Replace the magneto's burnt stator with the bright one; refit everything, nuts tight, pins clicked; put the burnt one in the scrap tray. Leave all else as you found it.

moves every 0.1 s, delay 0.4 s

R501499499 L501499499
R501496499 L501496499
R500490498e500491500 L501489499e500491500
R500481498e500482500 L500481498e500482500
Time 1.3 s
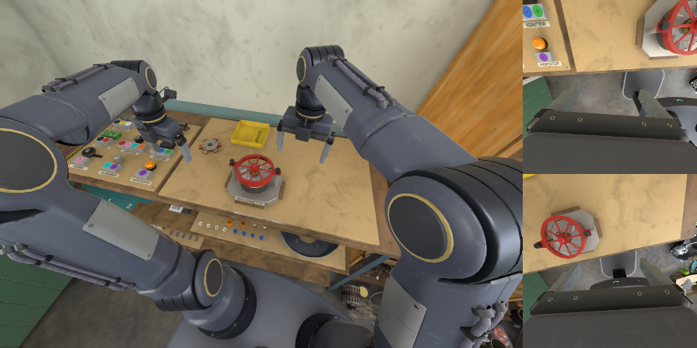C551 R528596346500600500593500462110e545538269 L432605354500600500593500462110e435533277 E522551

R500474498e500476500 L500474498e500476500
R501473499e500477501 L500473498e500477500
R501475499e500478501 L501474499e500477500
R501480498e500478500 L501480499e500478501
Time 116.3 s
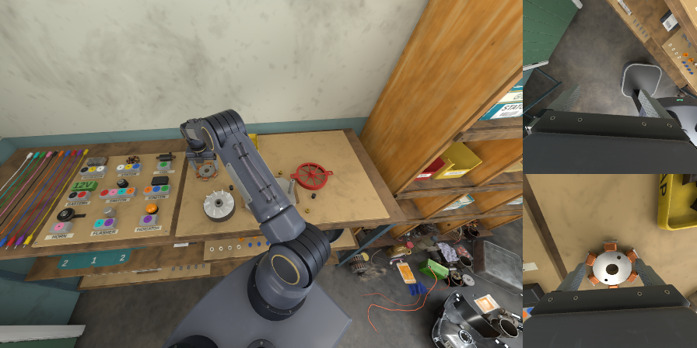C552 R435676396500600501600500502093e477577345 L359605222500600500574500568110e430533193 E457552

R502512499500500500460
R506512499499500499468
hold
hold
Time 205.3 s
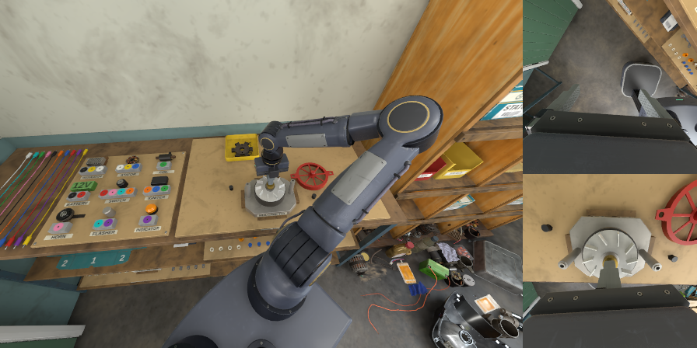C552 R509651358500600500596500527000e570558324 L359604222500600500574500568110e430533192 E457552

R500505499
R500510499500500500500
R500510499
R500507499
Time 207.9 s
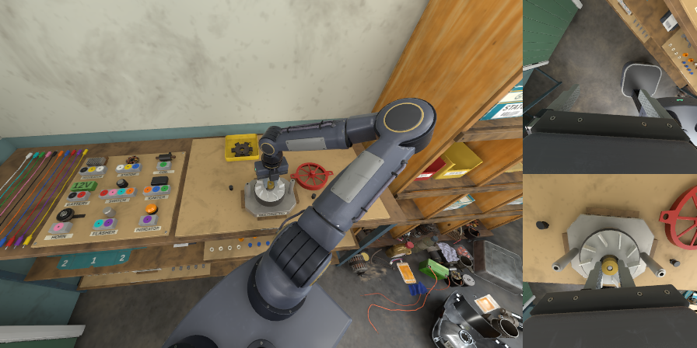C552 R509655358500600500597500524028e571560326 L359605222500600500574500568110e430533192 E457552

hold
hold
R500499499500500500510
hold
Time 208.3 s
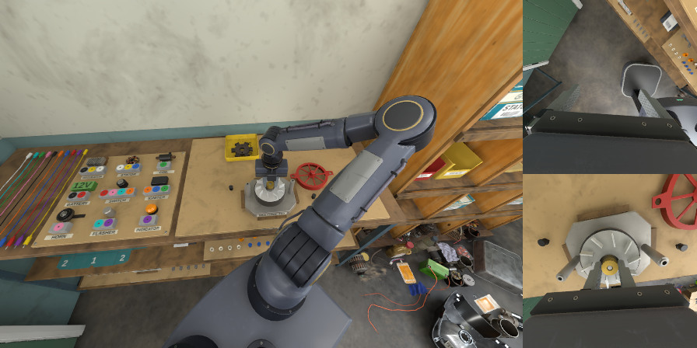C552 R509655358500600500600500497029e570559326 L359605222500600500574500568110e430533192 E457552

hold
hold
hold
hold
R501498500
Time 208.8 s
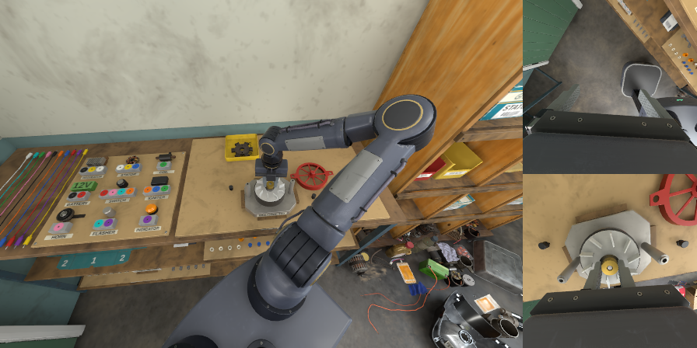C552 R509655358500600500600500495029e569558326 L359605222500600500574500568110e430533192 E457552

R501487500
R504475501
R516472508
R530477516500498500500
R541494522500497500500
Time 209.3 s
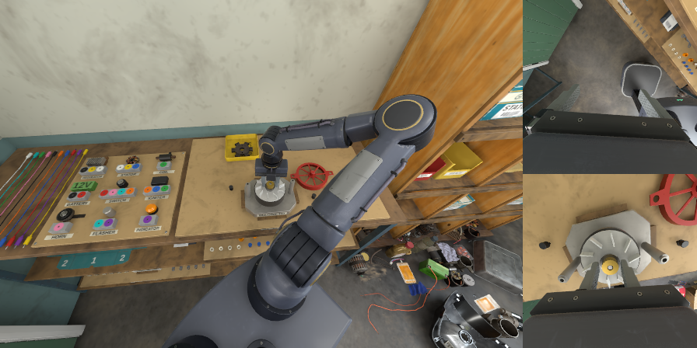C552 R509654358500600500600500495039e569558326 L359605222500600500574500568110e430533192 E457552

R546510525500496500500e523518494
R547520526500496500500e525524500
R547521526500496500500e522525502
R547521526500496500500e520524502
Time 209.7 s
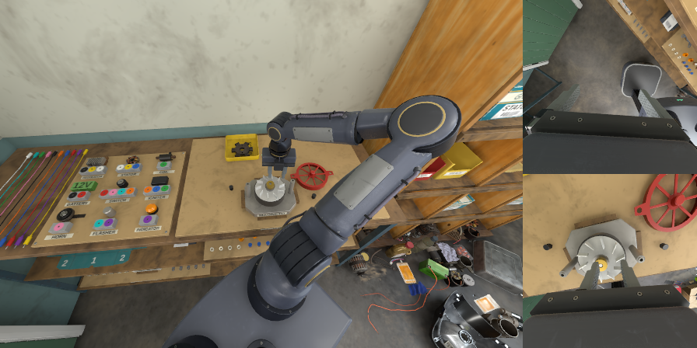C552 R517645362500600500600500497039e571554318 L359605222500600500574500568110e430533192 E457552

R547521526501496499500e518525503
R544519524501496499500
R540518522501497499500
R534515518500497500500
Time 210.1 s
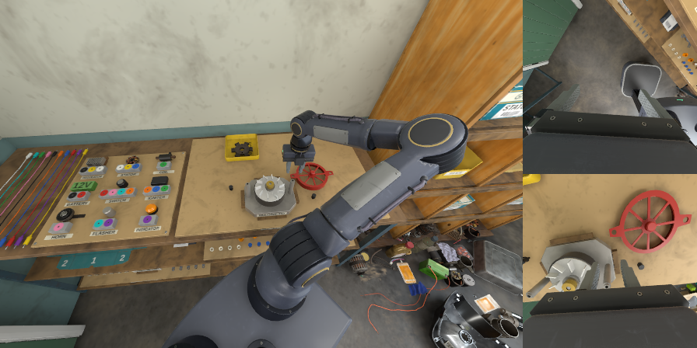C552 R536652373499600500600501503039e580562316 L359604222500600500574500568110e430533192 E457552

R526511514500497500500
R514505507
R504501502
hold
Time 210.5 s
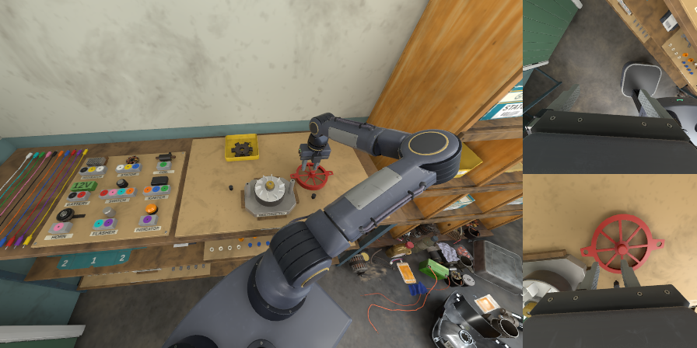C552 R555661384499600500600501508039e588574318 L359605222500600500574500568110e430533192 E457552

hold
hold
hold
R500499500
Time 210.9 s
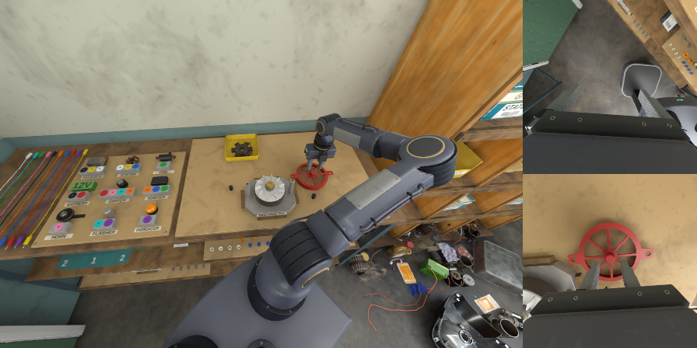C552 R558662386499600500600501510039e589576319 L359605222500600500574500568110e430533192 E457552

hold
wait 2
R499513499
R499525498
R499527498
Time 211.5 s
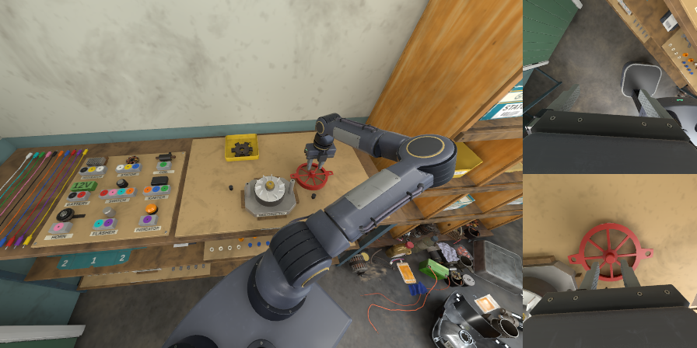C552 R558662386500600500600500510039e588576319 L359605222500600500574500568110e430533192 E457552

R499520499
R500510500
R500504499
hold
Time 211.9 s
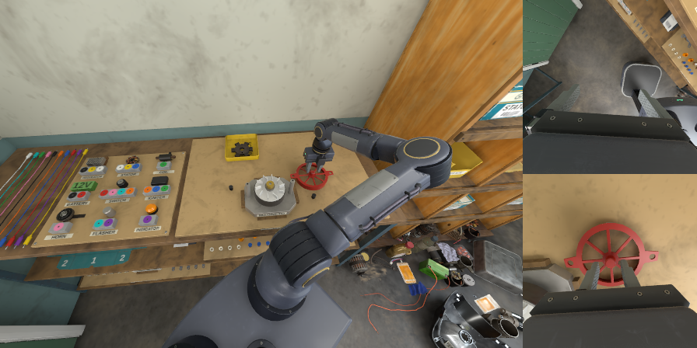C552 R558669386499600500600500510039e589579320 L359605222500600500574500568110e430533192 E457552

R500499499500500500461
hold
hold
hold
hold
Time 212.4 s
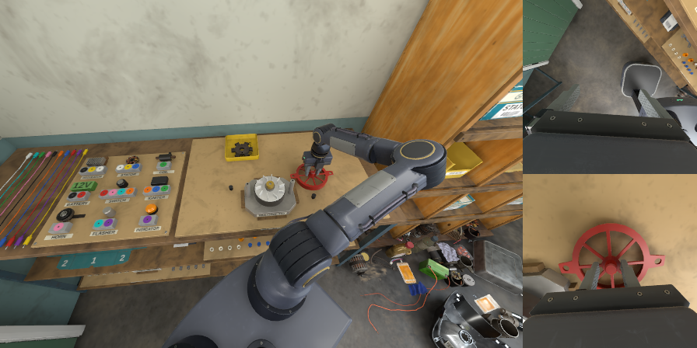C552 R558673386500600500600500510039e590582322 L359605222500600500574500568110e430533192 E457552

hold
R500497499
R500487499
R500474499
R500459498
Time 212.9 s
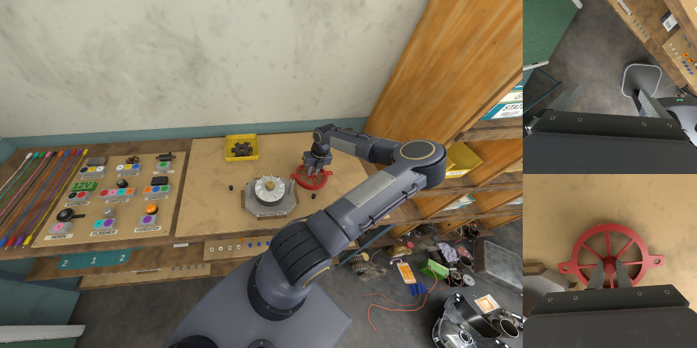C552 R558673386500600500600500510021e590582322 L359605222500600500574500568110e430533192 E457552

R498450497
R490448494
R481452489
R470461482
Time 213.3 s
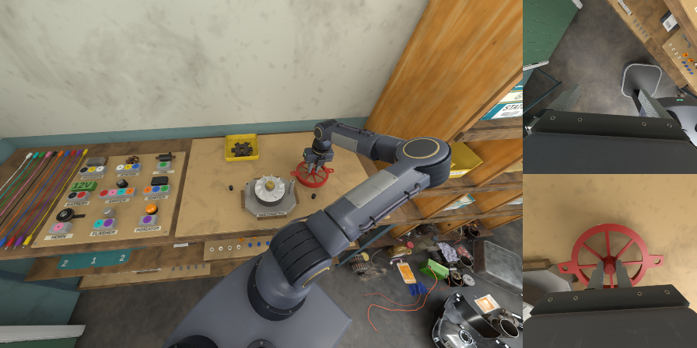C552 R558664386499600500600500510021e589577319 L359604222500600500574500568110e430533192 E457552

R462470477
R458477474500500500500
R456479473e485479492
R457480474e486483494
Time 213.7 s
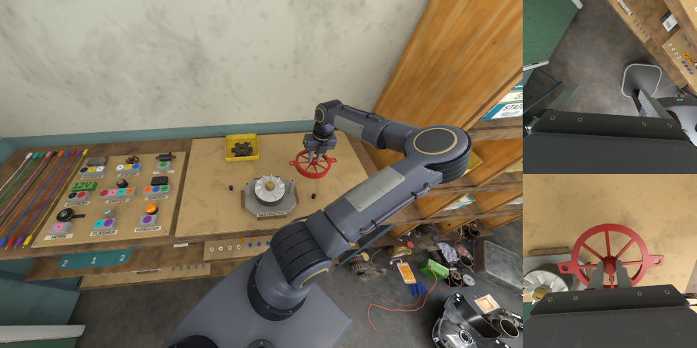C552 R553646383500600500600500510021e585567315 L359605222500600500574500568110e430533192 E457552

R455480474
R456480474
R456483474
R459496476e482488503
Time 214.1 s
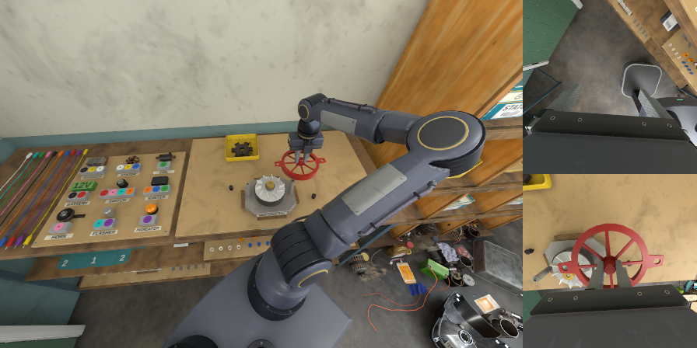C552 R536637373500600501600500510021e578557311 L359605222500600500574500568110e430533192 E457552

R462511478e482491509
R476527486e485496515
R490537494e492504520
R498536499
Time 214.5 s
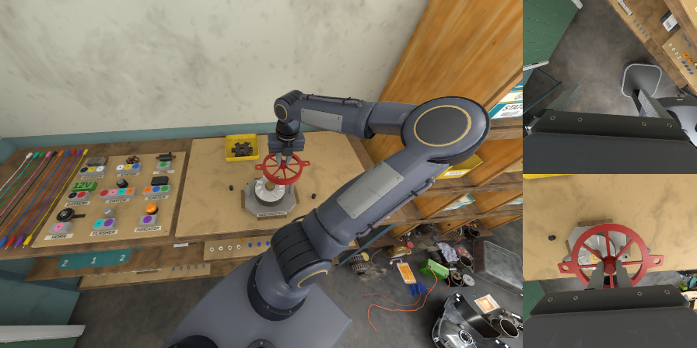C552 R517630362500600501600500510021e571549308 L359605222500600500574500568110e430533192 E457552

R500529500
R501516500
hold
hold
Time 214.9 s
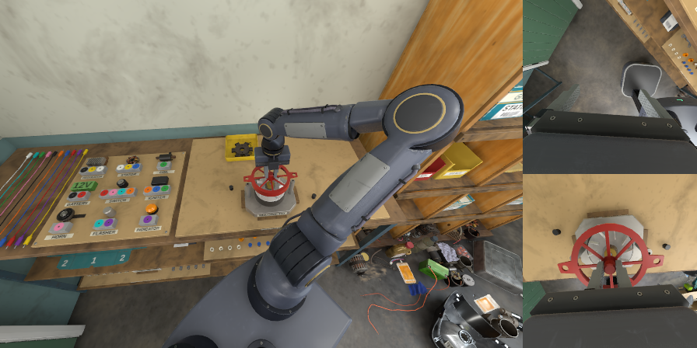C552 R509644357500600500600500510021e565548316 L359605222500600500574500568110e430533192 E457552

hold
R500499499
hold
R501499500
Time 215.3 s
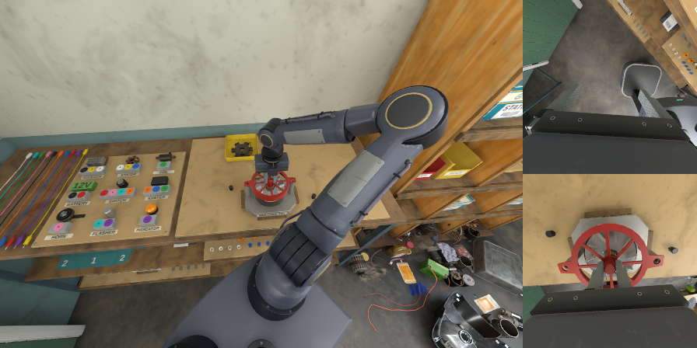C552 R509648358500600500600500510021e565550319 L359605222500600500574500568110e430533192 E457552

R502499501500501500500
hold
R501501499
R501503499
R500505499
R500504499
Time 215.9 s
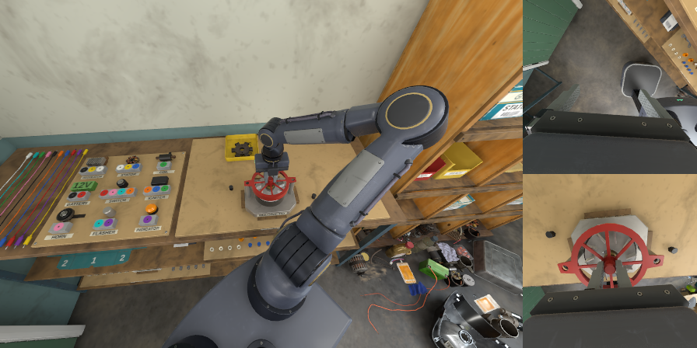C552 R509648358500600500600500509021e565550319 L359605222500600500574500568110e430533192 E457552

hold
hold
R501501499500500500517
hold
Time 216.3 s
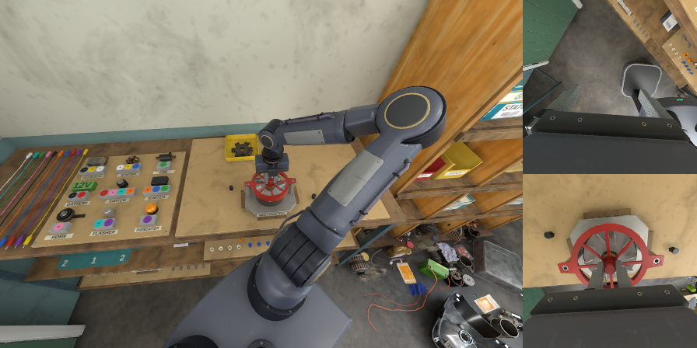C552 R509649358500600500600500509021e566551320 L359605222500600500574500568110e430533192 E457552

hold
hold
hold
hold
R501493500
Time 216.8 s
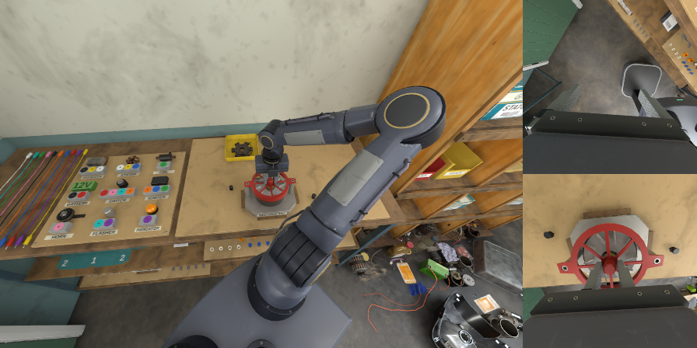C552 R509650358500600500600500509035e566551320 L359605222500600500574500568110e430533192 E457552

R501481500
R507471499
R517466498e505487468
R530473498500500500496e519500470
R543489499e530511473
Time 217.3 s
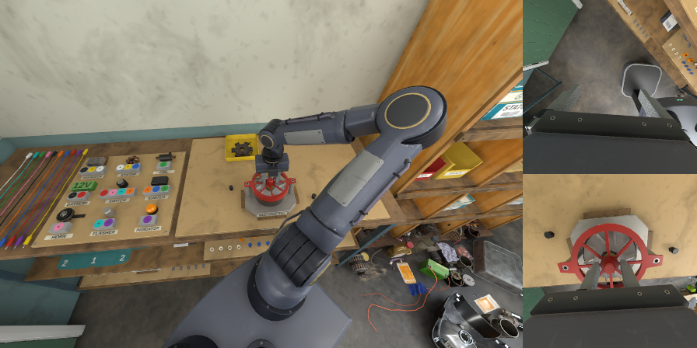C552 R509647358500600500600500509038e565550318 L359605222500600500574500568110e430533192 E457552

R550505499e532517477
R552513499e530518478
R552515499e527518478
R551515499e523517479
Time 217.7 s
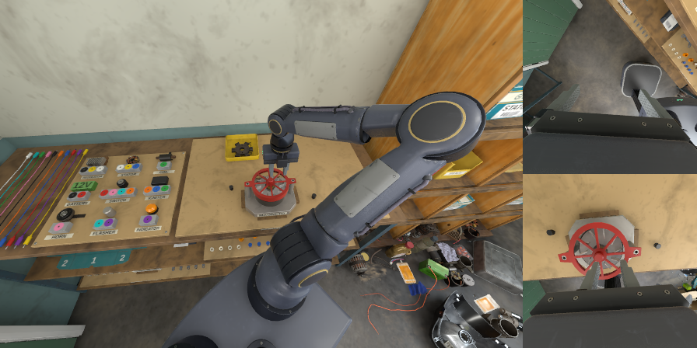C552 R520637358500600501600500509034e571548306 L359605222500600500574500568110e430533192 E457552

R549519499e520516481
R544526499e517516488
R534533499e514517497
R520538500e512517506
